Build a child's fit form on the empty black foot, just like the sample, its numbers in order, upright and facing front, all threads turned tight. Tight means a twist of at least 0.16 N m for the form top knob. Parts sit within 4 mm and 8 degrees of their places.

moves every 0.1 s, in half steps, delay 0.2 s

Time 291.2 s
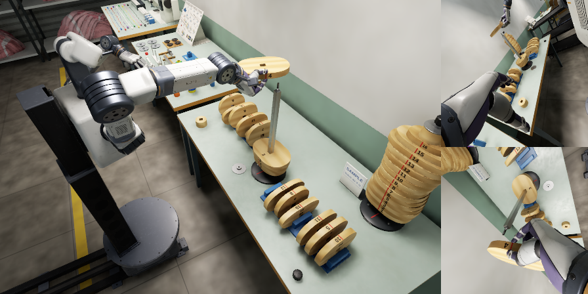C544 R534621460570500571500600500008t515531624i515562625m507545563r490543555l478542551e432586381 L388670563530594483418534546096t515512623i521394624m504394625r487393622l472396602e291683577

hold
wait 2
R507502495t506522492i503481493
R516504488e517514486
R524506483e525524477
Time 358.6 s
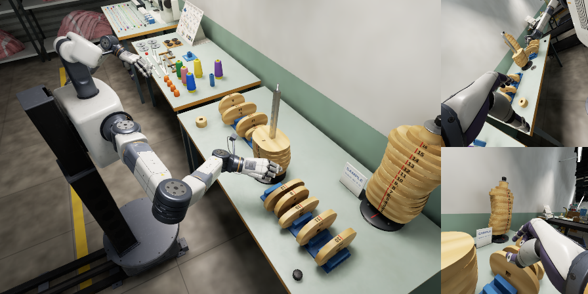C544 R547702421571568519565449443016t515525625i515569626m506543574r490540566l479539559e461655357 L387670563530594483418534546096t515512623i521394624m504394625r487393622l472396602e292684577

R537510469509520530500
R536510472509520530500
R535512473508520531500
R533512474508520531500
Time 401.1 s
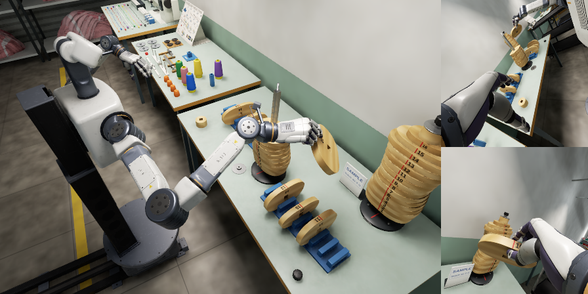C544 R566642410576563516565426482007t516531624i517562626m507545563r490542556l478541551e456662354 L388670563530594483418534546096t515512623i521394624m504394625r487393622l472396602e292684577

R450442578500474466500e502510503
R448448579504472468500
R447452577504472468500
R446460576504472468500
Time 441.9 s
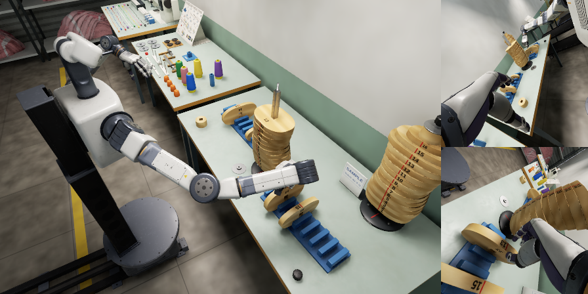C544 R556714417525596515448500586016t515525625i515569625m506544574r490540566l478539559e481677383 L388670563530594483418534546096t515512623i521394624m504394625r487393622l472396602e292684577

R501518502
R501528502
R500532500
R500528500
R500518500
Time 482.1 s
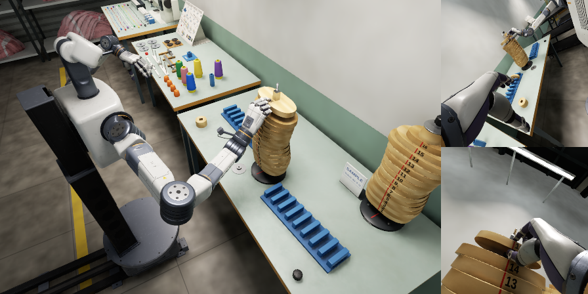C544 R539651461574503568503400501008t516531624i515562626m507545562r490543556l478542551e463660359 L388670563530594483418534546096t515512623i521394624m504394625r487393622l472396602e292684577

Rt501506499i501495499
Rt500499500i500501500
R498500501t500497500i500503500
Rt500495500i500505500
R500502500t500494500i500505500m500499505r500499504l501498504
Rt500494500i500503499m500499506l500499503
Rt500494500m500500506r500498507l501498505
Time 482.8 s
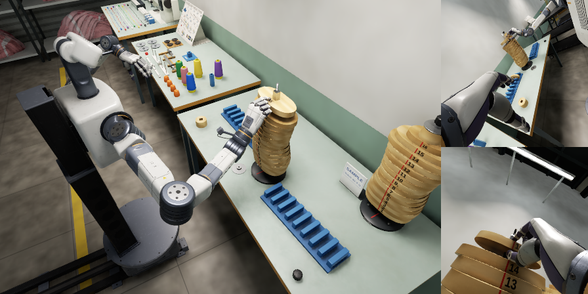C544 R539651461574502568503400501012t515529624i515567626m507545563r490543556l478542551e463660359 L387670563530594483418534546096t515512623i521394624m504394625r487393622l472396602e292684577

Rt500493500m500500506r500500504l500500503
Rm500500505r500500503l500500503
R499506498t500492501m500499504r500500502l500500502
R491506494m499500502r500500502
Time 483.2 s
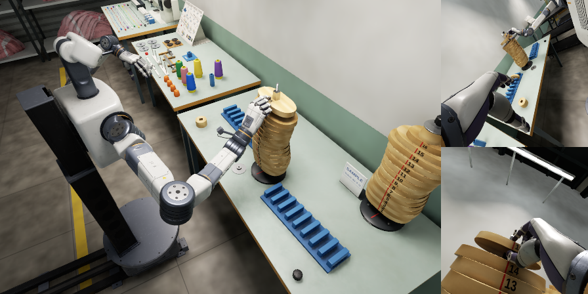C544 R539651461574502568503400501014t515528624i516569625m507544571r490541563l478540557e463660359 L387670563530594483418534546096t515512623i521394624m504394625r487393622l472396602e292684577

R480506490t500491501r500500502l501500501
R472506485l501500501
R470504485r500499501
R469504490501504504500t499498500
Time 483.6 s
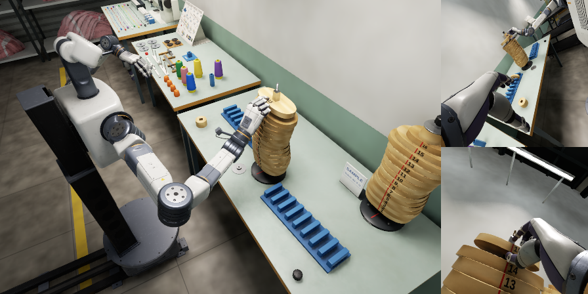C544 R536651460574503568503400501020t515522624i516569625m506544574r490541565l478540559e459662356 L387670563530594483418534546096t515512623i521394624m504394625r487393622l472396602e292684577

R468506496506508508500t500504500
R461516511511512512500t500506500
R454532528516516516500e540472521
R454546545520518520500t500503500e577462553
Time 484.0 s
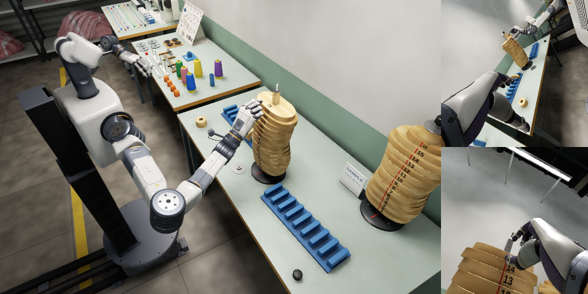C544 R529652458576504564507400497020t515521624i516569625m506544574r490540566l479539559e456663355 L387670563530594483418534546096t515512623i521394624m504394625r487393622l472396602e292684577

R457558557522520524500e604470588
R463562566520522525500e615486617 Le500500500
R470564568519522526500e608506634
R477564568516520530500e586528635
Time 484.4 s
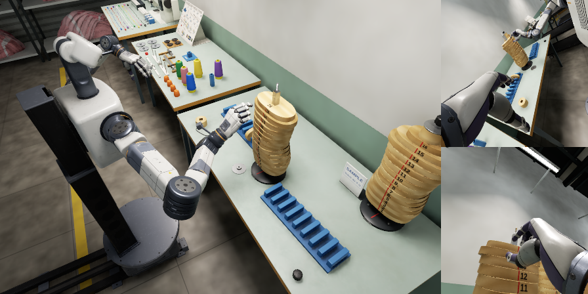C544 R519663467584507554521404481016t515525625i516569625m506544574r490540566l479539559e476657371 L387670563530594483418534546096t515512623i521394624m504394625r487393622l472396602e292684577

R486558566515518531500e562542625
R496554564512518533500e544544606
R503550559510516535500e525554590
R509544555508516536500e513554574
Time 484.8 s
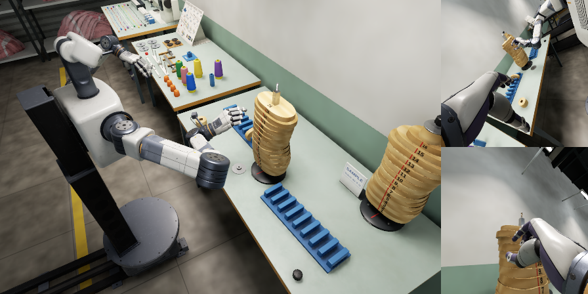C544 R515676481588521544537414466016t515525625i516569625m506544574r490540566l479539559e491665397 L388670563529594483418534546096t515512623i521394624m504394625r487393622l472396602e292684577

R516542550506516535500e509542567
R519540548506514535500e505530563
R523538545504514537500e502528555
R527536545504514537500e501522553
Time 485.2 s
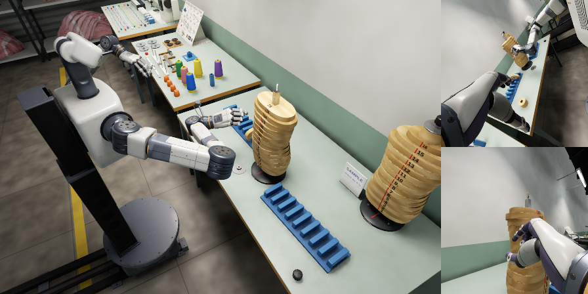C544 R518687492584541535554428456016t515525625i516569625m506544574r490540566l479539559e493674412 L388670563530594483418534546096t515512623i521394624m504394625r487393622l472396602e292684577

R529536543503514535500
R530534542503516535500
R532534541504516534500
R533534540504518534500e497508554
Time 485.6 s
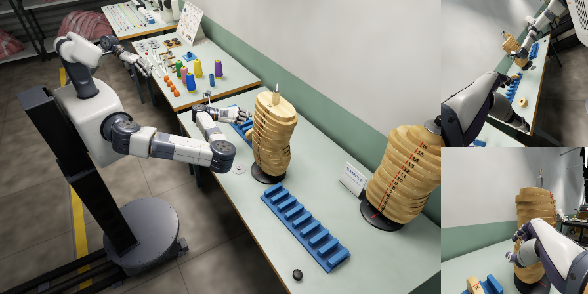C544 R523696502574562528566446448016t515525625i516569625m506544574r490540566l479539559e493679424 L388670563530594483418534546096t515512623i521394624m504394625r487393622l472396602e292684577

R533536540504520534500e497500558
R531536540505520531500e494502561
R529538541505522531500
R528538539505522531500
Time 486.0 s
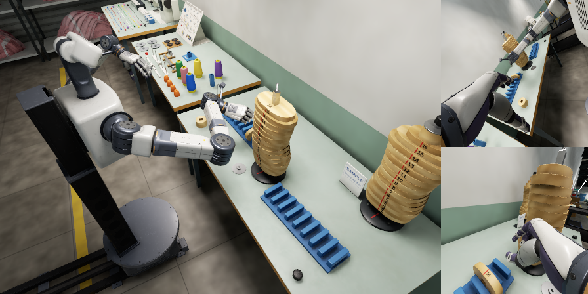C544 R530704510559578521569465436016t515525625i516569625m506544574r490540566l479539559e492680436 L387670563530594483418534546096t515512623i521394624m504394625r487393622l472396602e292684577

R525542539506524530500
R523544535507526527500
R519546533507526527500
R514544527506524525500
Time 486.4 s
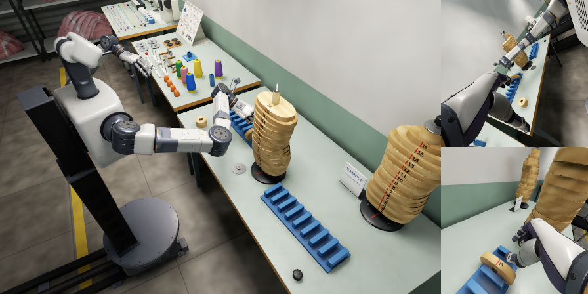C544 R535714519543589515562483423016t515525625i516569625m506544574r490540566l479539559e488683451 L388670563530594483418534546096t515512623i521394624m504394625r487393622l472396602e292684577

R511540519506522523500
R507532510504516517500
R502522503504510512500
hold
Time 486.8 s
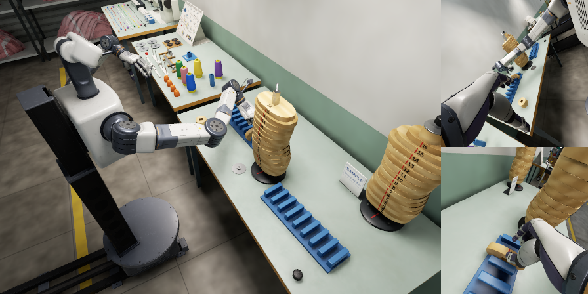C544 R538723524529595513550497413016t515525625i516569625m506544574r490540566l479539559e483683463 L387670563530594483418534546096t515512623i521394624m504394625r487393622l472396602e292684577

hold
hold
hold
hold
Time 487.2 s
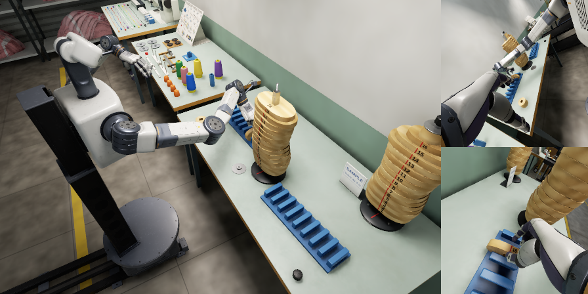C544 R538725524526596514547500412016t515525625i516569625m506544574r490540566l479539559e483683463 L388670563530594483418534546096t515512623i521394624m504394625r487393622l472396602e292684577

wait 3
R500508500500502500500
R497516500
R497526500
R500532500
R500528500e497504502
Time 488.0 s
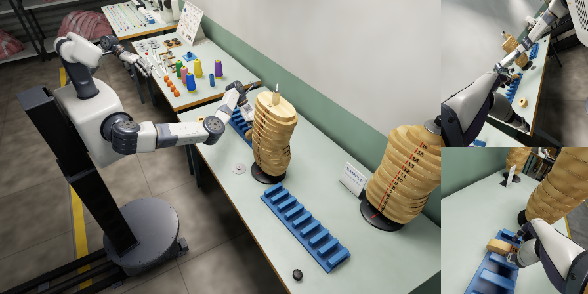C544 R537727524526596513546500411016t515525625i516569625m506544574r490540566l479539559e482684464 L387670563530594483418534546096t515512623i521394624m504394625r487393622l472396602e292684577

R498518501
R500508500
hold
R500500500
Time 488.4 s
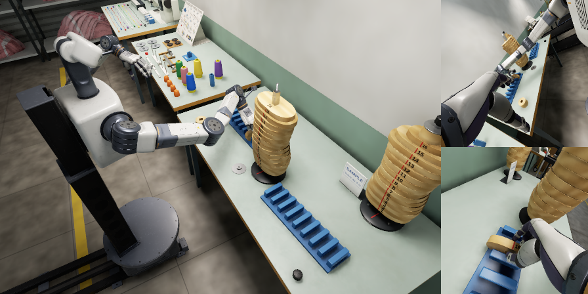C544 R537733524526596513546500411016t515525625i516569625m506544574r490540566l479539559e481685464 L388670563530594483418534546096t515512623i521394624m504394625r487393622l472396602e292684577

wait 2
Rt500505500i499497501
hold
Rt500505500i500496500
Rt500505500i501493500
Rt500505500
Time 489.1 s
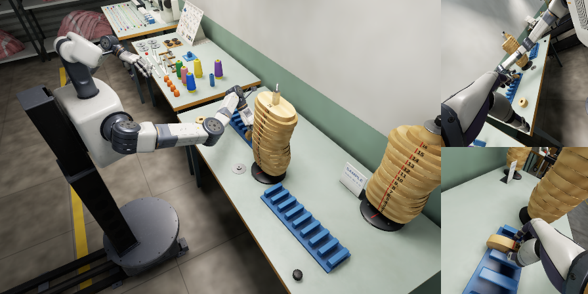C544 R537733524526596513546500411011t515529625i515567626m506544574r490540566l479539559e481685464 L388670563530594483418534546096t515512623i521394624m504394625r487393622l472396602e292684577

Rt500504499i500496499
Rt501512496i501488496m500500498r500500498l500500499
Rt502520493i503481493m500500497r500500497l500500497
Rt502521492i503479492m500500497r500500497l501500497
Rt502522492i504478492m500500497r500500497
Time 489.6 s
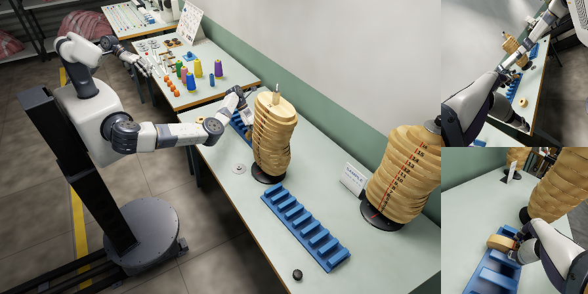C544 R537733524526596513546500411007t515532625i515564626m506544573r490540565l478540558e481685464 L388670563530594483418534546096t515512623i521394624m504394625r487393622l472396602e292684577

Ri504478492m500500497r500500497l501501498
Rm500500497l500501498
R500498500m500500497r500500497l500500498
R500486500m500500497l500500498
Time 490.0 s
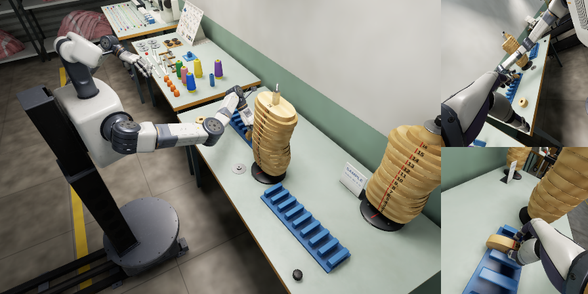C544 R537733524526596513546500411007t515532624i517563626m506544569r490540561l479540555e481685464 L387670563530594483418534546096t515512623i521394624m504394625r487393622l472396602e292684577

R500474500m500500497r500501497l500501498
R500458500
R500450500m500500497l500501498
R500450500497496495500t503522492m500501498r500501499
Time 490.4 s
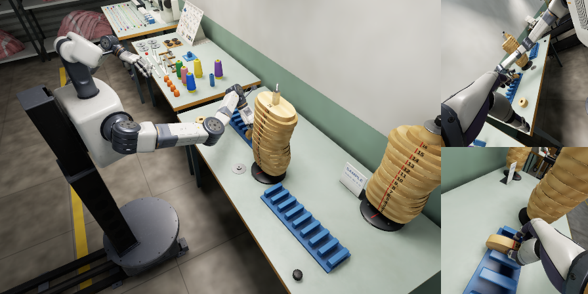C544 R537729524526596513546500411007t515532624i517563626m506544565r490541558l478541552e482684464 L388670563530594483418534546096t515512623i521394624m504394625r487393622l472396602e292684577

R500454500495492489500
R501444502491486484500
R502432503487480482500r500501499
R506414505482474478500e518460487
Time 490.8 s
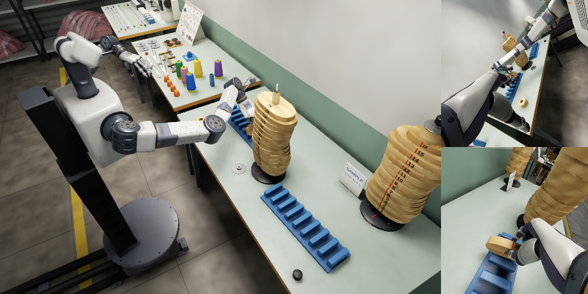C544 R537718524530595512550495414007t515532624i517563626m506545563r490542557l478542551e484680462 L388670563530594483418534546096t515512623i521394624m504394625r487393622l472396602e292684577

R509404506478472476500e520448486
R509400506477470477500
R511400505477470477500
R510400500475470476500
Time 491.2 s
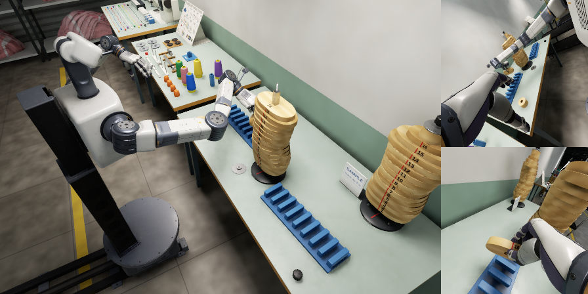C544 R539699525544590506563474427007t515532624i517563626m506545563r490542556l478542551e488670459 L388670563530594483418534546096t515512623i521394624m504394625r487393622l472396602e292684577

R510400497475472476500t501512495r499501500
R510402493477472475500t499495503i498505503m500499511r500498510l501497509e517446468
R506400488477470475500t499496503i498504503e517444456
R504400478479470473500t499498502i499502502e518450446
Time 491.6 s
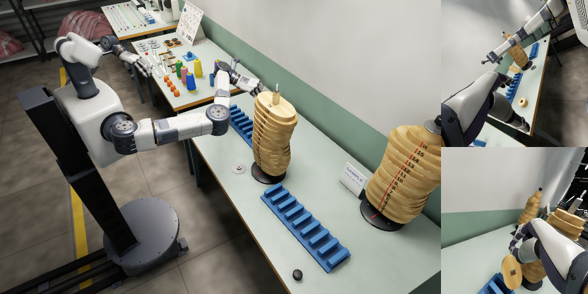C544 R542677525558582501570451449000t516543621i518553623m506545563r490542556l478541551e492659454 L388670563530594483418534546096t515512623i521394624m504394625r487393622l472396602e292684578

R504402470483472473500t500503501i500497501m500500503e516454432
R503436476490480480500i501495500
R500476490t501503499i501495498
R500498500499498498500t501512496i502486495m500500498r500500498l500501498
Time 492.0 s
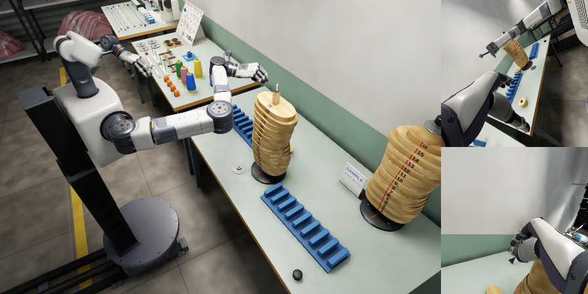C544 R544655520572569504567431472000t515541624i516555626m506544574r490540566l479539560e495650441 L387670563530594483418534546096t515512623i521394624m504394625r487393622l472396602e292684577

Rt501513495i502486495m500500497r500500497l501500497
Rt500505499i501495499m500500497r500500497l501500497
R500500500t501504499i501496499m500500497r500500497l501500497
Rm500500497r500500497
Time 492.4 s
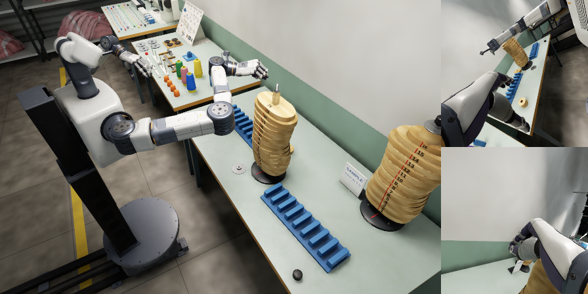C544 R544654519574568505566430474000t515542624i516552626m506544572r490540563l479539557e495650441 L388670563530594483418534546096t515512623i521394624m504394625r487393622l472396602e292684577

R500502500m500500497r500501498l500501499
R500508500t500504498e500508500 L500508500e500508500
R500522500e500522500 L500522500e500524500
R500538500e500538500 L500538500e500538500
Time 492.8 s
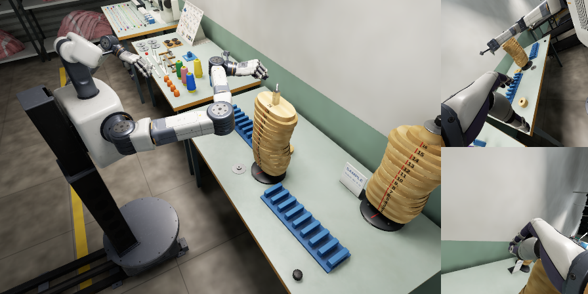C544 R544655519574568505566430474000t515542625i517553626m506544568r490541560l479540555e495651441 L387670563530594483418534546096t515512623i521394624m504394625r487393622l472396602e292685577

R500550500e500546500 L501550502e500548497
R500552500e500548500 L500552500e499552496
R500546500e500544500 L500546500e500548497
R500540500e500540500 L500540500e500542500
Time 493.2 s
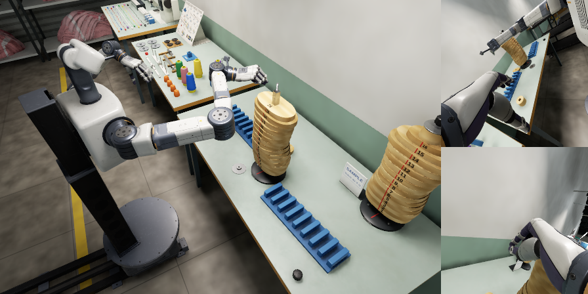C544 R543664519573568505566430474000t515541624i517552626m506544568r490541560l479540555e495660440 L388680563530594483418534546096t515512623i521394624m504394625r487393622l472396602e292695577

R500536500i501496499e500538500 L500536500e498536501
R500538500e500540500 L500538500e498538501
R500540500e500540500 L500540500e500540500
R500536500e500538500 L500538500e500538500
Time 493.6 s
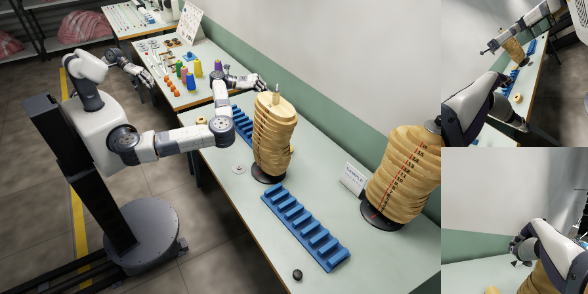C544 R543673519574568505566430474000t515541624i517552626m506544568r490541560l479540555e495669440 L388689563530594483418534546096t515512623i521394624m504394625r487393622l472396602e292704577

R500526500t500504499i500497499e500530500 L500526500e499526506
Re500516503
hold
hold
